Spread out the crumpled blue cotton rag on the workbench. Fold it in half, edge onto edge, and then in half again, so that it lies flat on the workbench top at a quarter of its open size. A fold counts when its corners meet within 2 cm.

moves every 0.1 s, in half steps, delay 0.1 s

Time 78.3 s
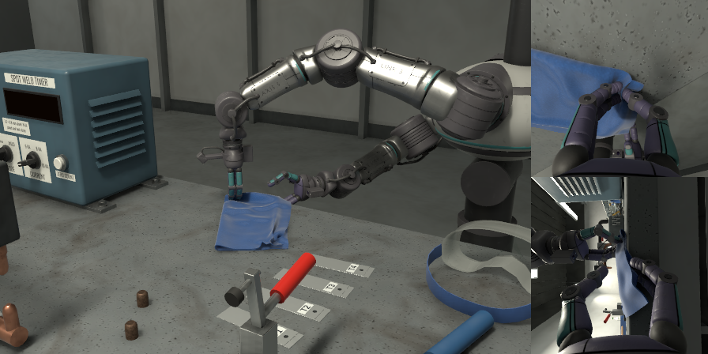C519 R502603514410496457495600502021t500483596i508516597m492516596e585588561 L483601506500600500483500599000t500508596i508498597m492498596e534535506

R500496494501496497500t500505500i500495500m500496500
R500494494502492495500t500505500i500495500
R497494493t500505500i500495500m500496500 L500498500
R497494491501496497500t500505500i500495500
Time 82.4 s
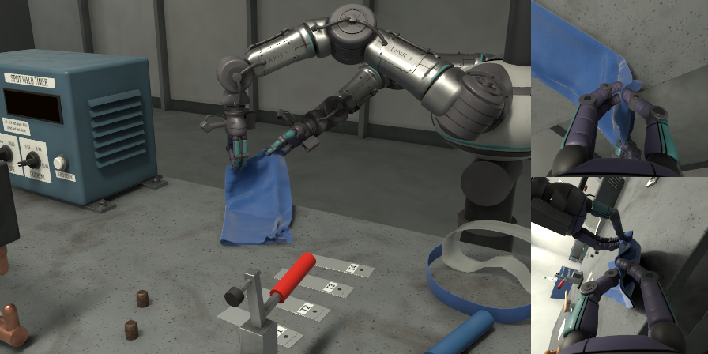C519 R501578509426531440475570567000t500501595i508503598m492510595e575544565 L485582499500600500454500589000t500508596i508498597m492498596e539524504

R499460492531484508500 L502468489500486500500
R500458494531486508500 L502466489500486500500
R500456494529486510500 L502462489500484500500
R499452492528486513500 L505456490500480500500
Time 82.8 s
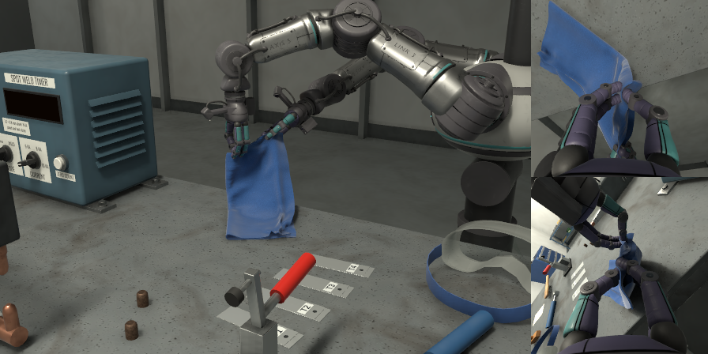C519 R501570508430539441465554577000t500501595i508502598m492510595e576538562 L486575497500600500446500584000t500508596i508498597m492498596e540521504

R499446492527486516500 L507452489500478500500e508488499
R501444491526486518500 L506448487500478500500
R501444491525486521500 L506444487500476500500
R501444491526486518500 L506444487500476500500
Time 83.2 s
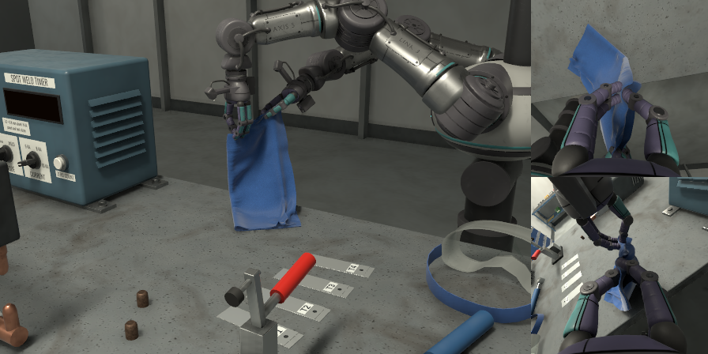C519 R501559506431544442452532581000t500501595i508502598m492510595e577533560 L487565495500600500433500575000t500508596i508498597m492498596e542518503

R502444493526486518500 L506446487500476500500
R502446493524486519500 L504448488500476500500
R500454494521490516500 L505456490500482500500
R500466494514494510500 L504468492500488500500
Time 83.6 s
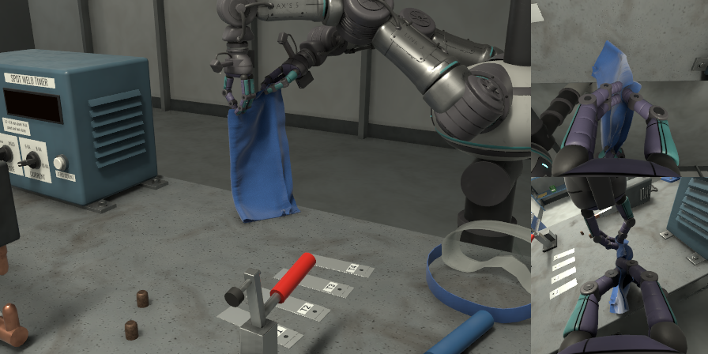C519 R501548504431545443440509580000t500501595i508502598m492510596e578529557 L488553492499600500421499561000t500508596i508498597m492498596e543515500

R501478497508496505500 L502480495500492500500
hold
R500498500 L500498500
hold
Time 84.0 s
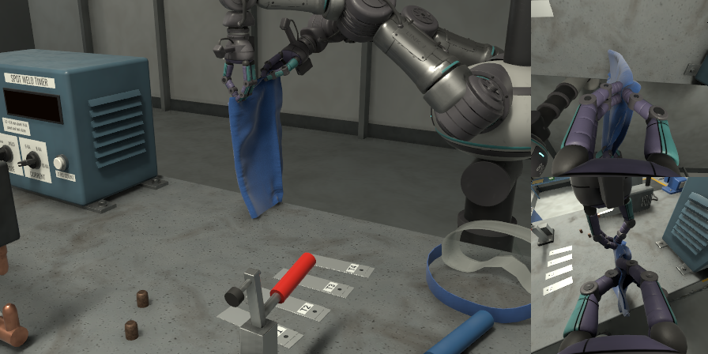C519 R501543504431546444437500578000t500501595i508502598m492510596e579528555 L488549491500600500417500556000t500508596i508498597m492498596e543514498

hold
hold
hold
hold
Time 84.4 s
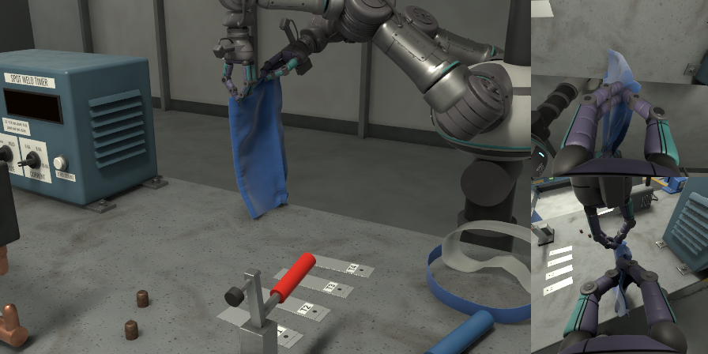C519 R501543503431546444437500578000t500501595i508502598m492510596e579528555 L488549491500600500417500556000t500508596i508498597m492498596e543514498

hold
hold
hold
hold
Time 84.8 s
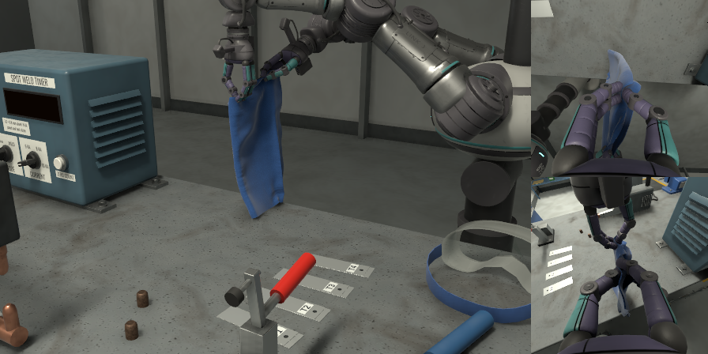C519 R501543503431546444437500578000t500501595i508502598m492510596e579528555 L488549491500600500417500556000t500508596i508498597m492498596e543514498

hold
hold
hold
hold
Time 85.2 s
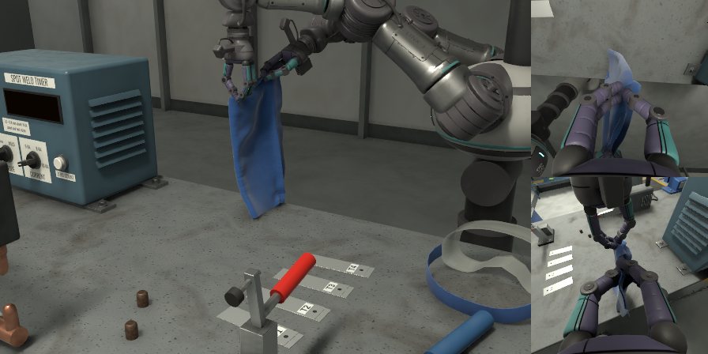C519 R501543503431546444437500578000t500501595i508502598m492510596e579528555 L488549491500600500417500556000t500508596i508498597m492498596e543514498

hold
hold
Re496510506
Re493518509
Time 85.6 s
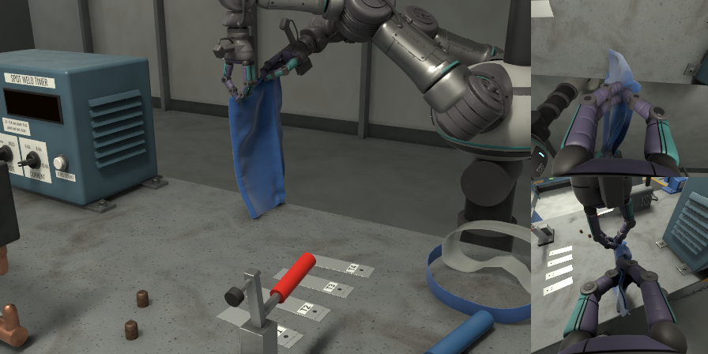C519 R501543503431546444437500578000t500501595i508502598m492510596e578529555 L488549491500600500417500556000t500508596i508498597m492498596e543514498

Re493520509
Re492520507
R498498501 L499498503
R492496507499504503500 L493498509500498500500
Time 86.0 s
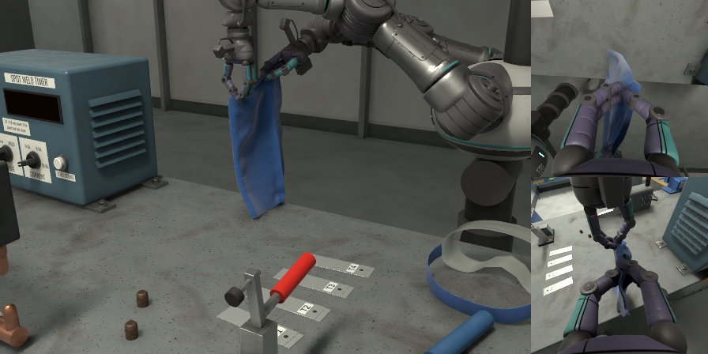C519 R500543504431546444437500578000t500501595i508502598m492510596e577533556 L488549491500600500417500556000t500508596i508498597m492498596e543514498

R489496511499506503500 L490498508
R496500501497504503500 L499500498500498500500
R511506483497500503500e501504508 L513506484499496498500
R530514465499490503500e503502514 L530514465500496500500
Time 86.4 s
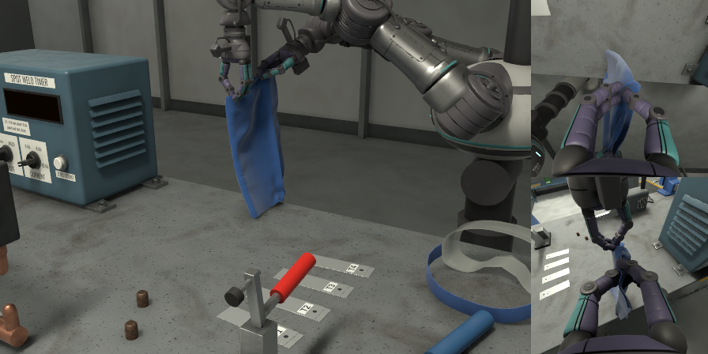C519 R499542505428544446440500580000t500501595i508502598m492510596e577533556 L487548492500600500416500555000t500508596i508498597m492498596e542515498

R546518451497484503500 L546518451
R553520446496484506500 L554520446500498500500
R554522446494484507500 L554522446
R553528448494484507500 L551526449
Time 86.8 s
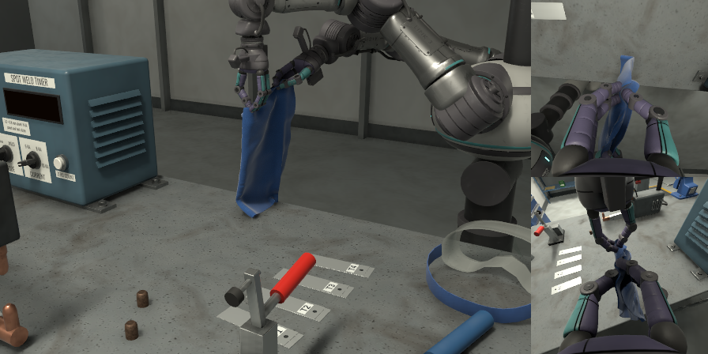C519 R507546495432540438433500574000t500501595i508502598m492510596e577532559 L496552482500600500415500553000t500508596i508498597m492498596e548509500

R552536451494486507500e502494499 L550532451e520488503
R552542455491486505500e486536509 L549538454
R547544459491486505500e478570515 L545544460
R540546464491488503500e480580510 L541548466
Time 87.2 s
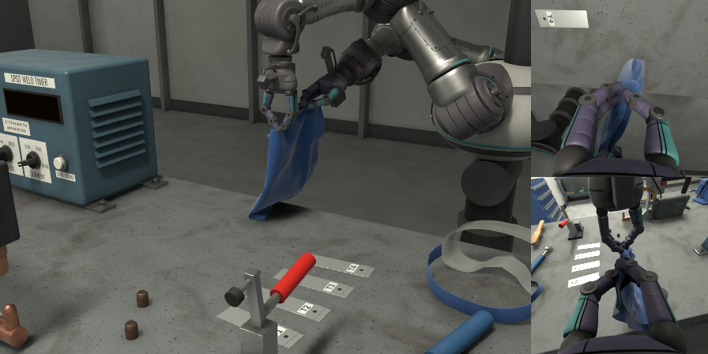C519 R519554484438534429425500566000t500501595i508502598m492510596e577532560 L507559471500600500415500553000t500508596i508498597m492498596e553506500

R539550466490490502500e487580505 L537552467
R536554470490490502500 L535554468
R532556471491492499500 L532554471
R529556474490492497500 L528554477
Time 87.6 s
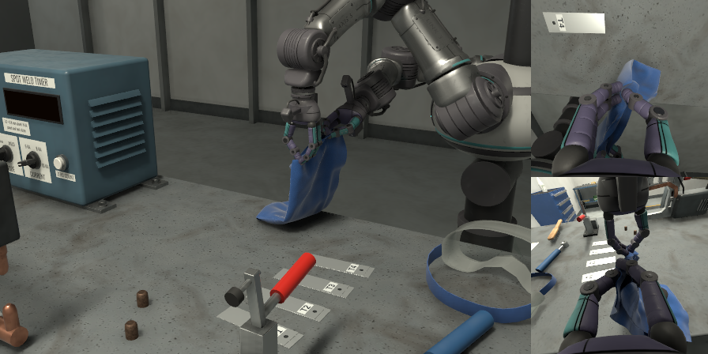C519 R528565476444527422419503559000t500501595i508502598m492510596e574550561 L515571464500600500415500553000t500508596i508498597m492498596e553505497

R526554478490494495500 L525554480
R523550483492496495500 L522552483
R520546484493496494500 L518544485
R515536488494498496500 L513534489
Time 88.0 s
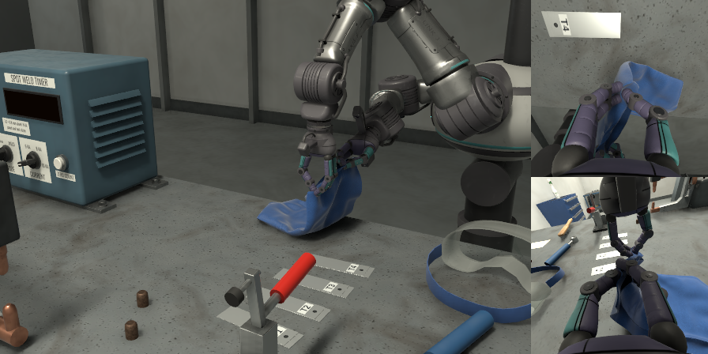C519 R534578471449523417417511555000t500501595i508502598m492510596e575567558 L521584459500600500415500553000t500508596i508498597m492498596e549506491

R510522492 L510522492
R506510498 L506510498
R502502499500498500500
hold
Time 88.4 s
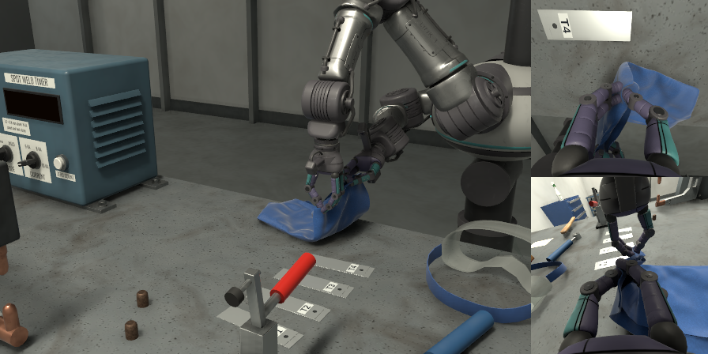C519 R536582469449522417417513554000t500501595i508502598m492510596e576571557 L523588458500600500415500553000t500508596i508498597m492498596e547506489

hold
R501500502
R499494503 L498496501
R496480506503502501500 L495482504
R491464510505504502500 L491464505
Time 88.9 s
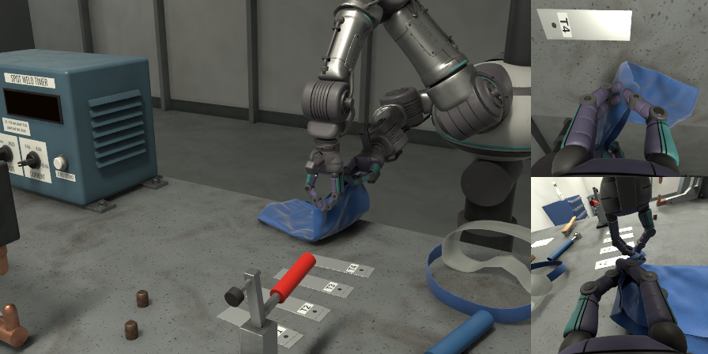C519 R535581470450522416416513553000t500501595i508502598m492510596e576569558 L522587458500600500415500553000t500508596i508498597m492498596e548506490

R488450513508504504500 L488450509
R484440514510504505500 L485442512
R481436518512506504500 L480438516
R476438522511506502500e498424507 L477438519e513498512
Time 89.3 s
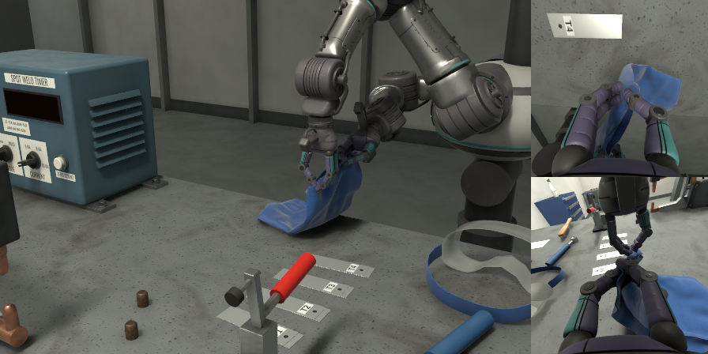C519 R533572472447526419418508556000t500501595i508502598m492510596e574559559 L520578460500600500415500553000t500508596i508498597m492498596e552505494

R471438526509506501500 L474438522e514498520
R469440526509506501500 L471440526
R468442529509508501500 L468444529
R466444530508510499500 L466446530500502500500
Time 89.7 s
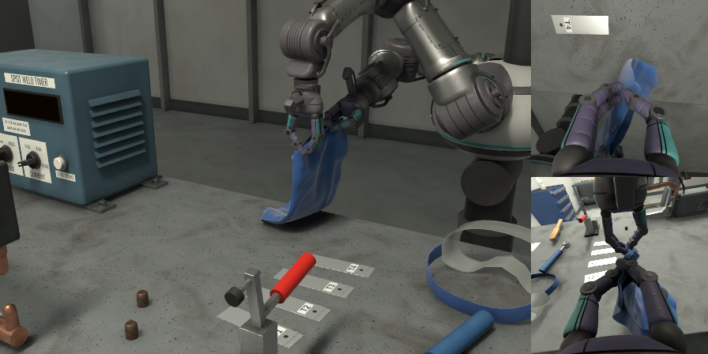C519 R527558477443531424420502560000t500501595i508502598m492510596e575541560 L514564465500600500415500553000t500508596i508498597m492498596e555504498

R460450536507512497500 L460452536500504500500
R456454542507514495500e518456491 L456458542500504500500
R452458543504516494500e504492500 L452462543500506500500
R454466543504516494500 L451466546500506500500
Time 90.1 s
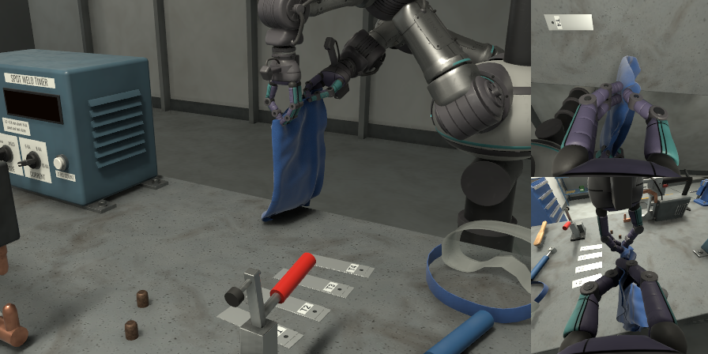C519 R518547485437537431426499567000t500501595i508502598m492510596e579527558 L506553473500600500416500555000t500508596i508498597m492498596e554506500

R455476545503516497500 L452476548500506500500
R457484546502516499500 L452484548501508502500
R457492546500516500500 L452492548501510502500
R457498544499518503500 L454498549500508500500
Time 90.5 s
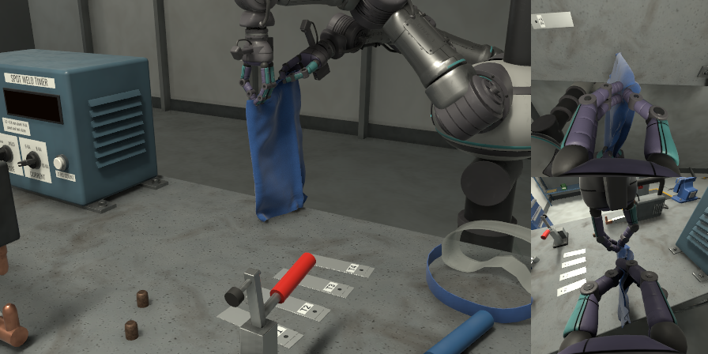C519 R508542495430540440435500576000t500501595i508502598m492510596e578529558 L495548483500600499419500559000t500508596i508498597m492498596e548509499

R460500541497518503500 L455500546500508500500
R465498539499514503500 L460500541500508500500
R473500529498510501500 L469498533502506499500
R482502520498508501500 L481498522503504501500
